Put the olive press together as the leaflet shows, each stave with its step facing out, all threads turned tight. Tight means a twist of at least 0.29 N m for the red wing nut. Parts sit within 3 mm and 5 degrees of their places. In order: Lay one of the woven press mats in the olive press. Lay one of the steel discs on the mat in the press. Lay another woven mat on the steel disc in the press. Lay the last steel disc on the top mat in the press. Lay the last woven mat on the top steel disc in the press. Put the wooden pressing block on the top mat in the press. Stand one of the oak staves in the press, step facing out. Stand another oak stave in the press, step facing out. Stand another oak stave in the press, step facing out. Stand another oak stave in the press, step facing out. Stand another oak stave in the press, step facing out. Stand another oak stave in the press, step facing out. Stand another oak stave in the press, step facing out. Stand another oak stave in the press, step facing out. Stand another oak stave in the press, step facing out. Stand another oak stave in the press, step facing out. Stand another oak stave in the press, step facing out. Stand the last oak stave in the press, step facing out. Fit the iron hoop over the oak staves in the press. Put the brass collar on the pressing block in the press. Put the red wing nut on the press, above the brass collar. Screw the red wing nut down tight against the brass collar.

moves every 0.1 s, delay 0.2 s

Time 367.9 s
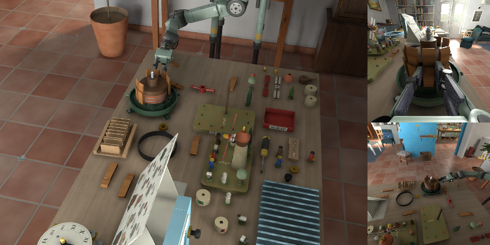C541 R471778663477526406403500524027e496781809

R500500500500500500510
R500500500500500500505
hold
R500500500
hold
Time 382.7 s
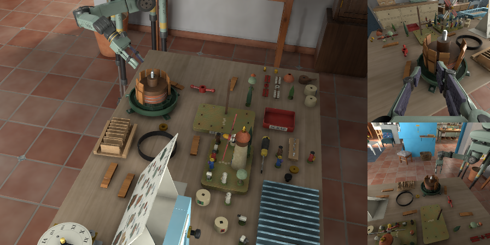C541 R448765673568558455442507419036e363762777

R555521512522494530500
R550523508521493530500
R546524503519493531500
R542527495516495531500e587481438
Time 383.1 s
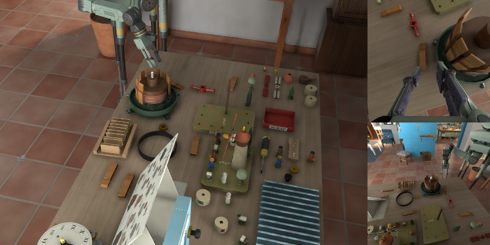C541 R470772680537592486446510416036e377729752

R537530489513497530500e589498447
R531531488509498526500e580508461
R524530490506499519500
R514528494503500511500
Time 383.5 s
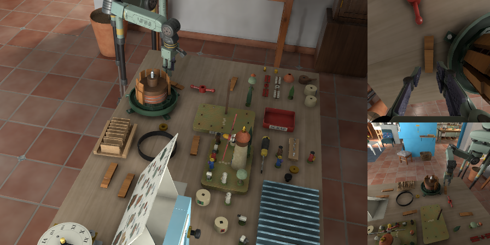C541 R487783677493599510448505415036e414720726

R506523497501500505500
R501512499
R500504500
hold
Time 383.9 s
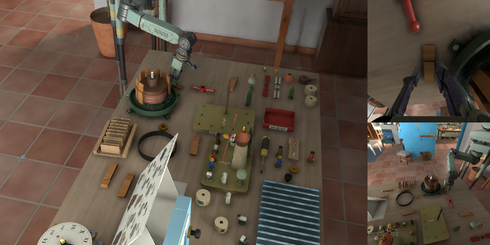C541 R493794675478596514448501415036e433725719

hold
hold
R501508500
R501516499500499500481
R501513499
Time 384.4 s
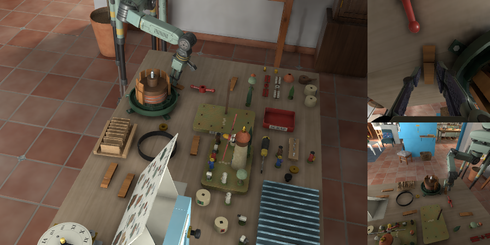C541 R493794675478597514448500415036e433725719

hold
hold
hold
hold
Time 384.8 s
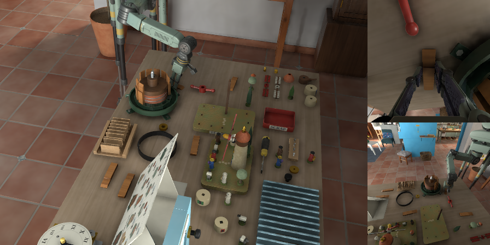C541 R493798675478597514448500414028e433728718

hold
hold
R500498500
R500487500
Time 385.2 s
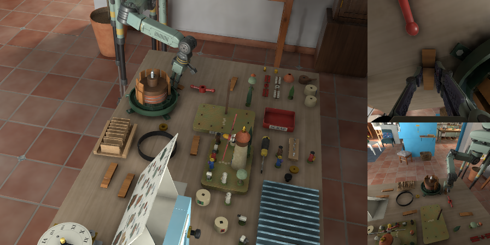C541 R493798675478597514448500414027e433728718

R498473501500500499500
R492459504504498494500
R484451507508495487500
R475449509512493478500
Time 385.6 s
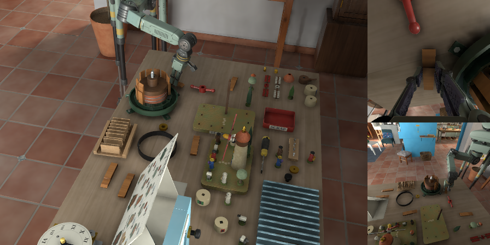C541 R492790675480597514449502414027e430723720

R469451510514492470500
R465458504512494466500
R462464497509497463500
R459471491504499462500
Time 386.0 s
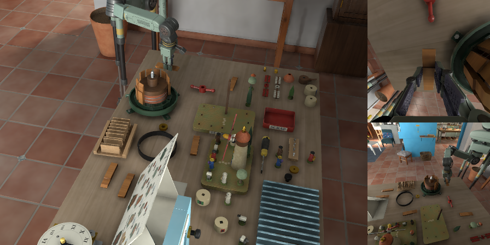C541 R483772679506596528461528412027e415722725

R456477485499502462500
R452482481494504464500
R448487478489506465500
R447494474483508467500
